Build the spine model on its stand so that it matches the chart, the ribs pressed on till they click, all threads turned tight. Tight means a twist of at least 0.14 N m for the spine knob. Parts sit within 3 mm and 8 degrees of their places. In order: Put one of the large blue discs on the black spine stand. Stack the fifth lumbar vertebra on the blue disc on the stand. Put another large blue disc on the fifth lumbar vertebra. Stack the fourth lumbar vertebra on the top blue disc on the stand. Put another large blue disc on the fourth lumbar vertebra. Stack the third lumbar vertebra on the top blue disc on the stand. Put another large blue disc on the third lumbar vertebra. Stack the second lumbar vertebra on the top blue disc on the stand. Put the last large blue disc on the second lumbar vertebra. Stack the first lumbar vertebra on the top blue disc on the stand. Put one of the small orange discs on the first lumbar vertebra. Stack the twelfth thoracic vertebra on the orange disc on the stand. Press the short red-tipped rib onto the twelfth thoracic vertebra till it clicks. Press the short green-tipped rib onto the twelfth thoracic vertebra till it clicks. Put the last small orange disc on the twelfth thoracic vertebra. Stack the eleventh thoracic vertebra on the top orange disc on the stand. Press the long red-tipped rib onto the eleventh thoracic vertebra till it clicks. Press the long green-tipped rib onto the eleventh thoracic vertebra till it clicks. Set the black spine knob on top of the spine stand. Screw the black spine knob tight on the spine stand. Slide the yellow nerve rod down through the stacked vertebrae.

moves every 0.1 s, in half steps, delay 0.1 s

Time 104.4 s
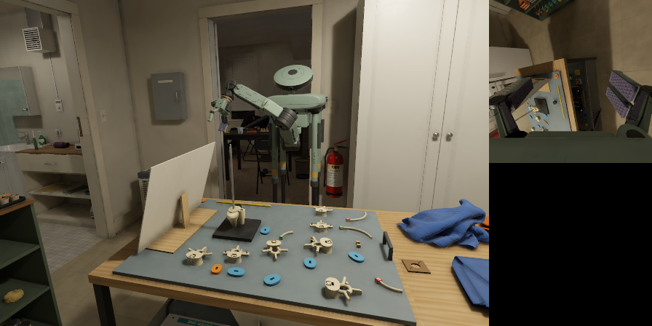C513 R461543634461585464541550576120e555536621

hold
B495500500
B483500500
B467499500
B454499500
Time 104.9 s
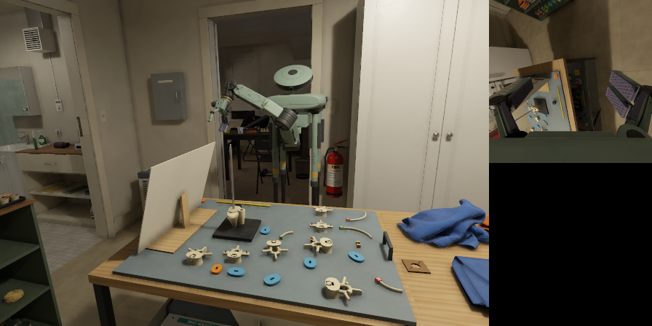C513 R462544637461585465541550576120e558536627

B447498500
B448499501
B457499501
B472500500
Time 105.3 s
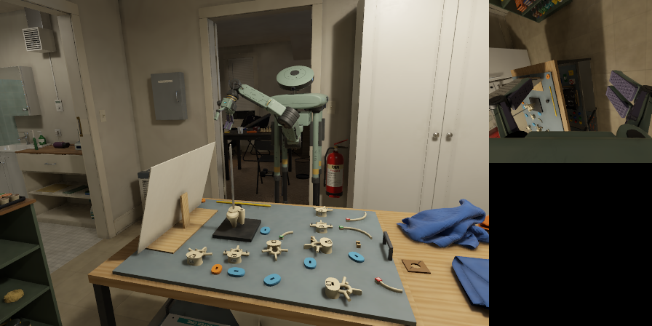C513 R470543658461585464541551576120e565536646

B489500500
hold
hold
hold
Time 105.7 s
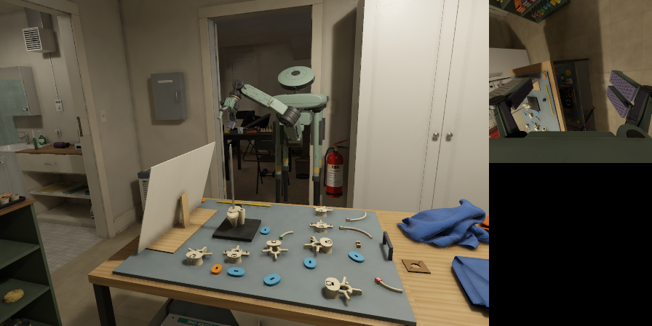C513 R471543662461585464541551576120e566536649

hold
hold
hold
hold
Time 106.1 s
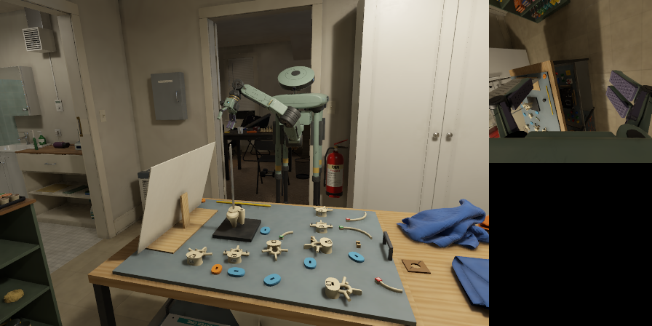C513 R471543662461585464541550576120e565536649

hold
hold
hold
B505500500
B516500500
